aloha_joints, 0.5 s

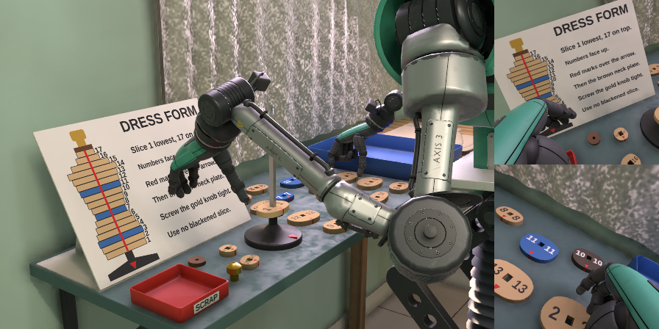R joints 39 73 -61 94 76 -27 21, 495 -345 29, -2 26 -96, 100 5 -1, 45, tips 15 6 125, 15 88 126, 6 44 74, -10 40 66, -21 39 59. L joints -15 28 31 132 59 -82 11, 372 312 173, 1 -39 -92, -100 -1 0, 96, tips 15 12 123, 21 -106 124, 4 -106 125, -13 -107 122, -28 -104 102. Torso joints 281. Camera -295 1054 496, 60 -75 -27, -78 -62 -2
[-0.260, 0.496, 0.549, 2.307, 1.035, -1.434, 0.188, 1.00, 0.015, 0.012, 0.123, 0.021, -0.106, 0.124, 0.004, -0.106, 0.125, -0.013, -0.107, 0.122, -0.028, -0.104, 0.102, 0.674, 1.271, -1.063, 1.634, 1.318, -0.467, 0.359, 0.47, 0.015, 0.006, 0.125, 0.015, 0.088, 0.126, 0.006, 0.044, 0.074, -0.010, 0.040, 0.066, -0.021, 0.039, 0.059, 0.281]

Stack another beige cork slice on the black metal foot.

[-0.260, 0.496, 0.549, 2.307, 1.036, -1.434, 0.188, 1.00, 0.015, 0.012, 0.123, 0.021, -0.106, 0.124, 0.004, -0.106, 0.125, -0.013, -0.107, 0.122, -0.028, -0.104, 0.102, 0.660, 1.247, -1.069, 1.606, 1.306, -0.447, 0.353, 0.41, 0.015, 0.010, 0.125, 0.015, 0.084, 0.126, 0.006, 0.044, 0.074, -0.010, 0.040, 0.067, -0.021, 0.039, 0.059, 0.281]
